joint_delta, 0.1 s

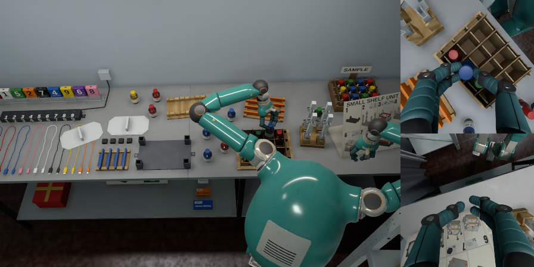R joints 145 76 -86 134 120 -85 -20, 344 -142 153, -1 -1 -100, -27 96 -1, 8, tips 0 -13 145, 12 11 146, -12 12 146. L joints 113 120 -68 133 -48 81 -154, 321 285 147, -7 -34 -94, -97 25 -2, 18, tips 0 17 145, 12 -18 146, -12 -18 146. Torso joints 348. Base. Camera -681 7 1551, 47 33 -82, 51 -86 -5

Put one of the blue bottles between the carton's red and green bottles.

Rt500501500i500499500m500499500 L494501495504494491496485t500490496i500509497m500508497 B500500500
